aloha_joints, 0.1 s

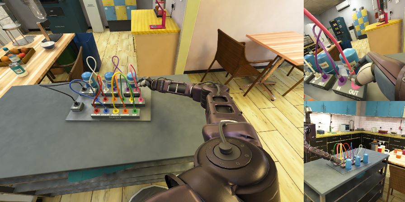R joints 52 57 -74 71 26 -2 120, 638 -303 82, 51 70 -51, 81 -59 1, 1, tips 13 30 104, 13 50 105, 6 38 53, -8 36 47, -18 35 43. Torso joints 727. Base. Head -36 49. Camera 115 -49 586, 54 -38 -75, -58 -81 0
[0.911, 0.990, -1.299, 1.245, 0.458, -0.038, 2.095, 0.01, 0.013, 0.030, 0.104, 0.013, 0.050, 0.105, 0.006, 0.038, 0.053, -0.008, 0.036, 0.047, -0.018, 0.035, 0.043, 0.727, 0.000, 0.000, 0.000, -0.621, 0.851]

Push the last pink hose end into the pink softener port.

[0.881, 0.977, -1.261, 1.240, 0.433, -0.050, 2.075, 0.00, 0.016, 0.056, 0.091, 0.018, 0.025, 0.092, 0.005, 0.038, 0.053, -0.009, 0.036, 0.047, -0.018, 0.035, 0.043, 0.727, 0.000, 0.000, 0.000, -0.622, 0.851]
